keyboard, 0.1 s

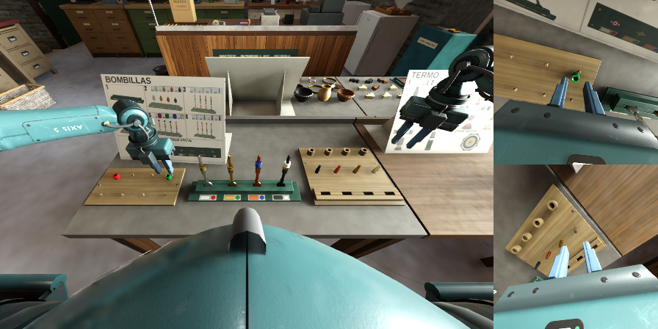R 468 332 369, 0 100 0, 86 0 -50, 28. L -278 434 343, 0 100 0, 100 0 0, 30. Base. Head 0 50. Camera 492, 0 77 64, 100 0 0

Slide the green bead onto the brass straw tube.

L> f2 e1
